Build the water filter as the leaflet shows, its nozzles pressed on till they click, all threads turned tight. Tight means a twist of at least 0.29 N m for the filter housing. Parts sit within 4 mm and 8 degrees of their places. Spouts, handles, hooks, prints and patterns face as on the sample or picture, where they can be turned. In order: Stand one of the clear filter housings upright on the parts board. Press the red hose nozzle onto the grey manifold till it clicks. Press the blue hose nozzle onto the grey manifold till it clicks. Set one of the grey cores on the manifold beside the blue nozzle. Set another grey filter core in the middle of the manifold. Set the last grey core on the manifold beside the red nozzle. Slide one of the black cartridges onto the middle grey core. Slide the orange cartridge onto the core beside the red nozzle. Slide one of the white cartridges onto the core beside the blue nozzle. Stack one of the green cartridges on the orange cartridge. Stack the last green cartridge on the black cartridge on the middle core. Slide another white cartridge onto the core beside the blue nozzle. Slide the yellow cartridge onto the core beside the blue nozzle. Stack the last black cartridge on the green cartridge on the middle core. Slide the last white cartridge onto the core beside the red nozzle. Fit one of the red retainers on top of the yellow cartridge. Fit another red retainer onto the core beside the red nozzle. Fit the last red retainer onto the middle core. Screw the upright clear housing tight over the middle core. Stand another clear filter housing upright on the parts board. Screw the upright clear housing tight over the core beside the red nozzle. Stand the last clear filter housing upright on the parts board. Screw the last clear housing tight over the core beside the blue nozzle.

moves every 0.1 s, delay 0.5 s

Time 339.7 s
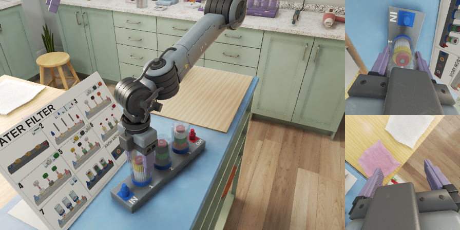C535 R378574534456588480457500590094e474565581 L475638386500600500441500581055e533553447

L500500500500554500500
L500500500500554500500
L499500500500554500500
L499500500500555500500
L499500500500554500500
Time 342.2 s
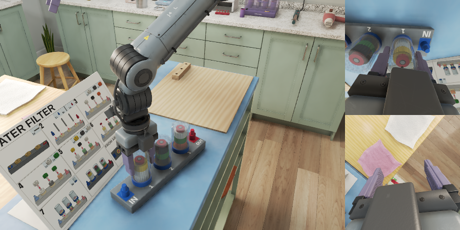C535 R378574534456588480457500590094e474565582 L474639386500600500425500434055e524525420

hold
hold
hold
hold
hold
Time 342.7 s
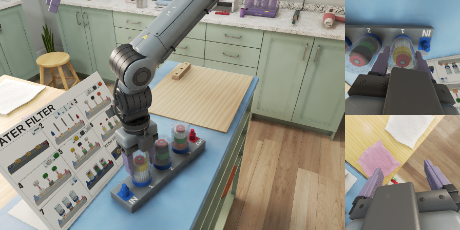C535 R378574534456588480457500590094e474565581 L474639386500600499424500435055e524525420

L500500501500491500500
L500500500500470500500e500500500
L501500500500453500500
L499500500500448500500
L501500500500447500500
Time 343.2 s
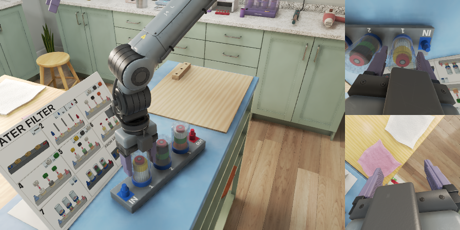C535 R378574534456588480457500590094e474565581 L474639386500600500424501435065e523525420

L500500500500447500500
L501500499500447499500
L500500500500447499500
L500500500500447500500
L500500500499447500500
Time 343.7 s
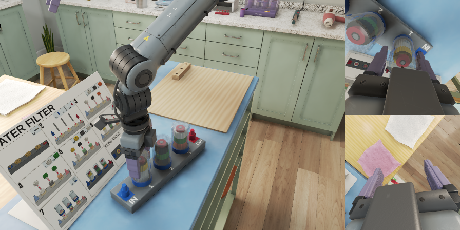C535 R378574534456588480457500590094e474565581 L474639386500600501494501400065e524527421

L500500500499446500500
L499500500500447500500
L501501499500447500500
L500500500500447500500e506510505
L500500500500447499500
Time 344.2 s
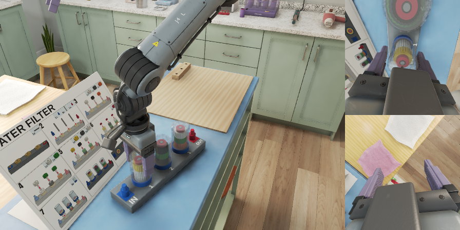C535 R378574534456588480457500590094e474565581 L475639386500600500582500442065e526530422

L500500500500447499500
L500500500499447500500
L501501501499447500500
L500500500500447500500
L498500500500447500500
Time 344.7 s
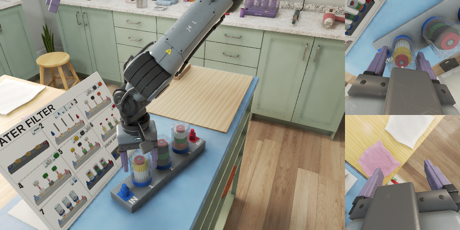C535 R378574534456588480457500590094e474565581 L475639386501600501592499539065e528534425

L499500500500447500500
L501500500500447500500
L500500500500447500500
L500500500500447500500
L500501500499447499500
